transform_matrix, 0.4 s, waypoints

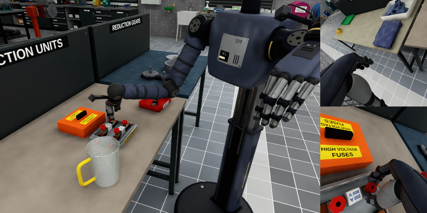R 503 -374 61, 0 0 -100, -24 -97 0, 24, tips 15 26 124, 24 65 126, 6 65 126, -10 43 56, -22 41 51. L 438 370 447, 0 0 -100, -100 0 0, 96, tips 15 12 123, 21 -106 124, 4 -106 125, -13 -107 122, -28 -104 102. Base. Camera 864 549 659, -51 -71 -48, -82 58 2
right matrix: 0.971 -0.241 0.004 0.503 -0.241 -0.971 0.003 -0.374 0.003 -0.004 -1.000 0.061; gripper: 0.024; thumb: 0.015 0.026 0.124; index: 0.024 0.065 0.126; middle: 0.006 0.065 0.126; ring: -0.010 0.043 0.056; little: -0.022 0.041 0.051
left matrix: 0.001 -1.000 0.000 0.438 -1.000 -0.001 0.000 0.370 0.000 0.000 -1.000 0.447; gripper: 0.096; thumb: 0.015 0.012 0.123; index: 0.021 -0.106 0.124; middle: 0.004 -0.106 0.125; ring: -0.013 -0.107 0.122; little: -0.028 -0.104 0.102
base: 0.000 0.000 0.000

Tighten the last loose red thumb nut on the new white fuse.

right matrix: 0.971 -0.240 0.003 0.504 -0.240 -0.971 0.002 -0.373 0.003 -0.003 -1.000 0.062; gripper: 0.033; thumb: 0.015 0.023 0.124; index: 0.023 0.071 0.125; middle: 0.006 0.071 0.125; ring: -0.010 0.041 0.062; little: -0.022 0.039 0.056
left matrix: 0.001 -1.000 0.000 0.439 -1.000 -0.001 0.000 0.370 0.000 0.000 -1.000 0.446
